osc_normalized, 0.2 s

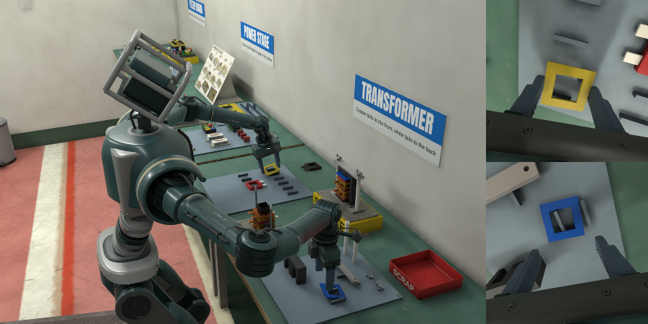R 421 -364 876, 0 0 -100, -16 -99 0, 76. L 577 393 843, 20 6 -98, -98 1 -20, 61. Base. Camera -149 -1358 1776, 29 85 -43, 94 -34 -4

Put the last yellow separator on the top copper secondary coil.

[0.000, 0.000, 0.000, 0.000, 0.000, 0.000, -0.38, -0.034, -0.140, 0.136, -0.014, 0.027, 0.000, 0.09, 0.000, 0.000, 0.000]
